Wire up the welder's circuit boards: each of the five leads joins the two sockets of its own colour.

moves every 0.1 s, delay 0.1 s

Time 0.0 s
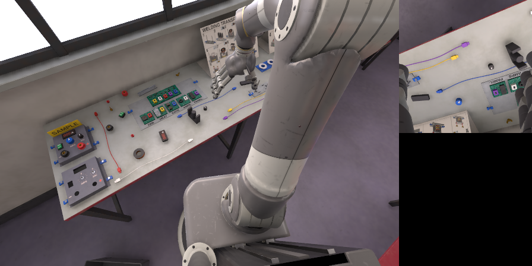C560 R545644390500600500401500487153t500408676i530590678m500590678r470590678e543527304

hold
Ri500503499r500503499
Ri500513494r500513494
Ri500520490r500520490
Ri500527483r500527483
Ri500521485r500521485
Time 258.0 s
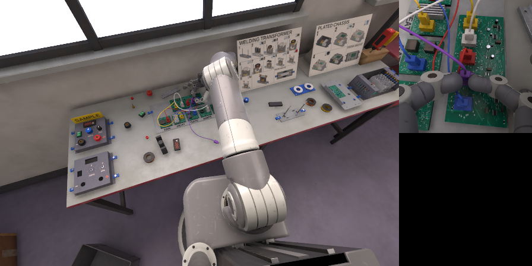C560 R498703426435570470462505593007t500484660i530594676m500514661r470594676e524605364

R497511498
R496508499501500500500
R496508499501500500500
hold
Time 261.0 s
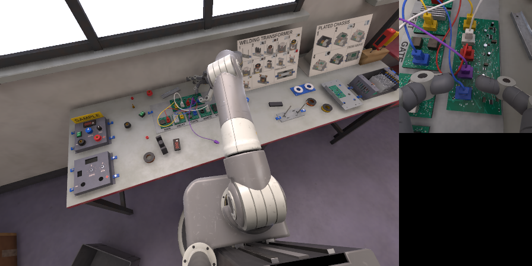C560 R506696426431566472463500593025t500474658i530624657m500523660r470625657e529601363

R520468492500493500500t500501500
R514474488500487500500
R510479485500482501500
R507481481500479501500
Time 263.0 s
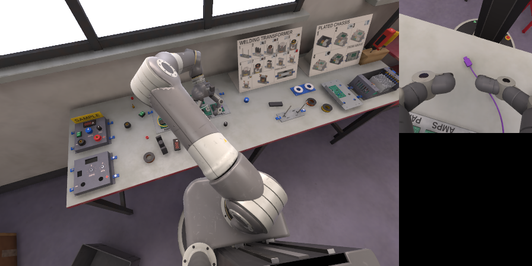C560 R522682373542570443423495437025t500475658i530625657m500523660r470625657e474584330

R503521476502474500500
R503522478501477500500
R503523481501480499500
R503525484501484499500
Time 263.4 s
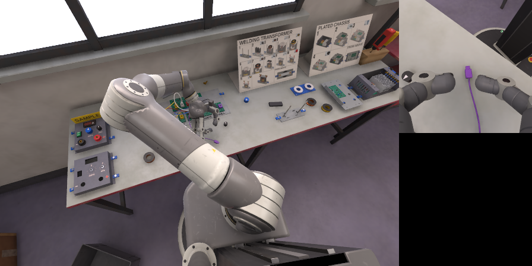C560 R524692364559571462449496414025t500475658i530625657m500523660r470625657e462585313

R502527487501491500500
R502528491
R501523495
R501516497
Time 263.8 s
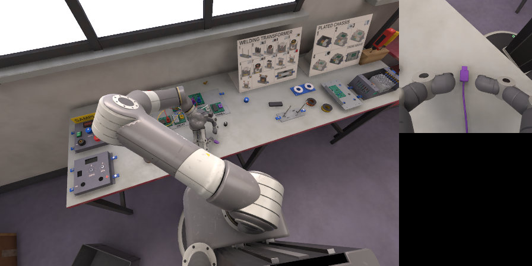C560 R525703359562571467456497410025t500475658i530625657m500523660r470625657e458591310

R500509499
hold
hold
hold
R502504499t500503500m500498500
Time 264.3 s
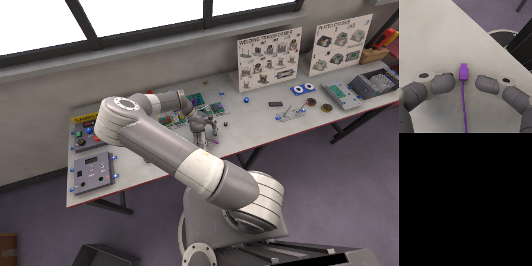C560 R525706359562571467456497410025t500475658i530625657m500523660r470625657e458593311

R505508498t500504498i500498502m500493497r500498501
R505510498t500502500i500501500m500498500r500499500
R503510498t500504498i500497502m500492497r500498502
R502509499t500500501i500500499m500502501r500502499
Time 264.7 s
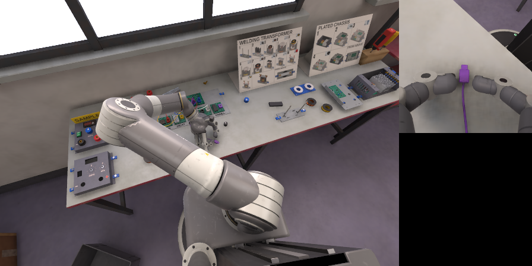C560 R527709359562571467456497410018t500478657i530625657m500519659r470623658e457595312

R501506500i500502498
R500504500i500503497m500504502r500500499
R499503499r500501499
Ri500505496r500501500
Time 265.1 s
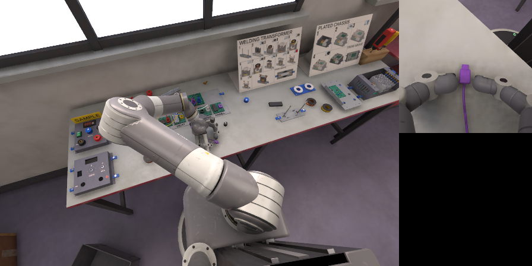C560 R527711359561571466456495410019t500478658i530620661m500520660r470626655e458596313

Ri500503497r500499500
Rr500499501
R500501500500500499500i500505496r500496504
R500501500499500500500i500505496r500496504
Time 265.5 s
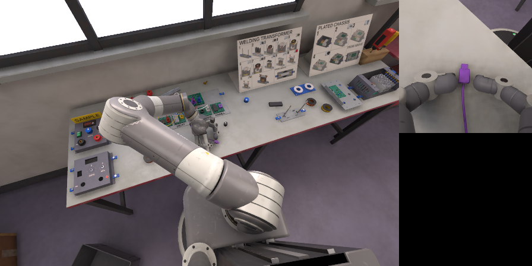C560 R527711358561571466456494410019t500478658i530619662m500520660r470628653e458596314

R501501500499500500500r500495504
R501501500i500503497
R500501500500500500500r500495504
hold
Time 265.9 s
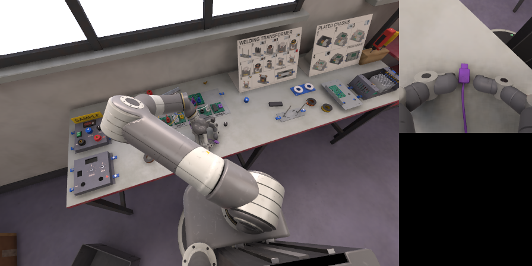C560 R527711358560571464456492410019t500478658i530624658m500520660r470626656e459596315

Rr500497503
Rr500497503
Rt500504500m500496500r500498502
Rt500505500m500495500r500499501
R501501500m500495500
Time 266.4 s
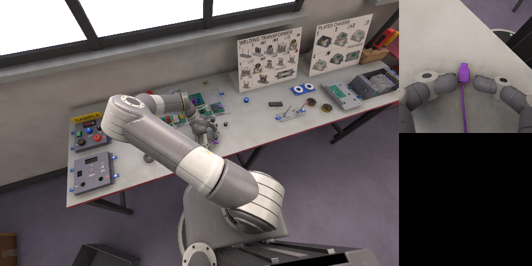C560 R527711358560571464456491410014t500480658i530625657m500517660r470625656e459596315

Rt500504500m500495500r500500501
Rt500503500m500495500
Rt500499500m500499500
Rt500501498i500498502m500495497r500497503
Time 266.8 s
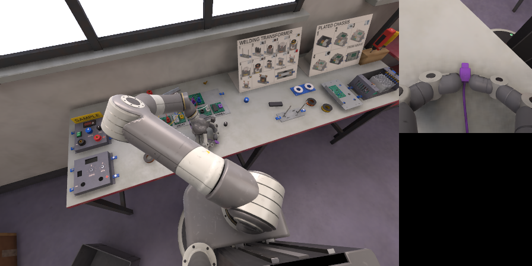C560 R527711358560571464456491410009t500483658i530625657m500514661r470626656e459596315

Rt500503498i500496504m500494497r500496503
Ri500495505r500496504
Ri500497503r500495504
Rt500504498m500493497r500493506
